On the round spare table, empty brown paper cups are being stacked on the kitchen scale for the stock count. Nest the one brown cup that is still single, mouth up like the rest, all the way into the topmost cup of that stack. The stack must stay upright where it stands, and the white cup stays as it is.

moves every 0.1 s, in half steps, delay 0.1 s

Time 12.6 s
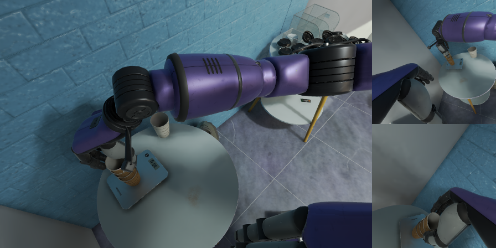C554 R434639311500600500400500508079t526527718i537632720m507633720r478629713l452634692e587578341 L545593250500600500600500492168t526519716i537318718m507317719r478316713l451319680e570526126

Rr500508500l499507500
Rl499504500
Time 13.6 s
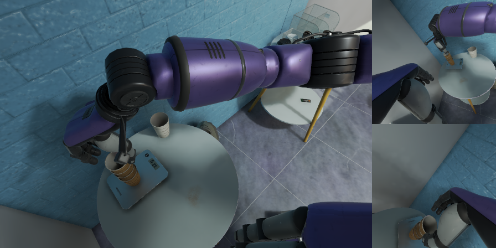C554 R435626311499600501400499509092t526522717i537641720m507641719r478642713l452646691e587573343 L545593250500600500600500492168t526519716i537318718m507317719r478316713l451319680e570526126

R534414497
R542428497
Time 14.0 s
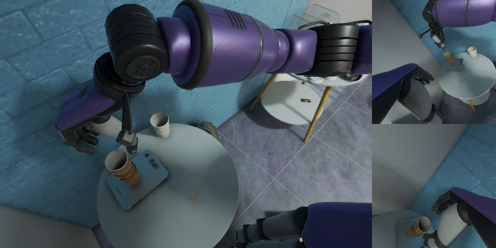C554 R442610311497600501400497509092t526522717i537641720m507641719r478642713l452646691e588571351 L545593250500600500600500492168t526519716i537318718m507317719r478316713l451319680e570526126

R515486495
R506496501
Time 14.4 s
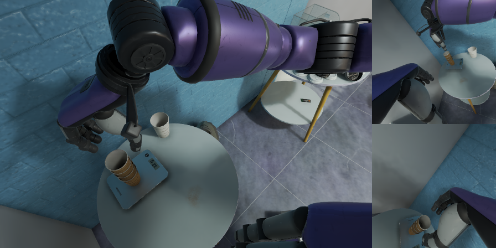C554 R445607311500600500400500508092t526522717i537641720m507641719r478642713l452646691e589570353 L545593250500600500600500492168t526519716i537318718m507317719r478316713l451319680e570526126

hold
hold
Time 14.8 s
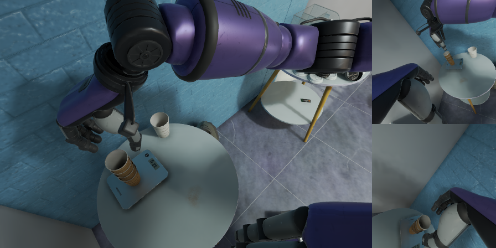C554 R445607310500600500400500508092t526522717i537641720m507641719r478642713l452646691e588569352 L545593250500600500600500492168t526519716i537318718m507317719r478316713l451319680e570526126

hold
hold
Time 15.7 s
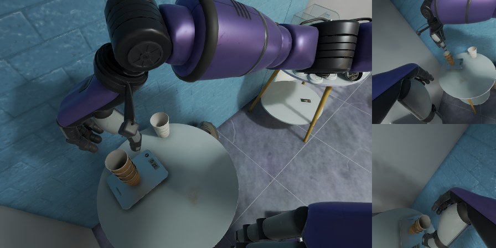C554 R445607311500600500400500508092t526522717i537641720m507641719r478642713l452646691e589569352 L545593250500600500600500492168t526519716i537318718m507317719r478316713l451319680e570526126

done
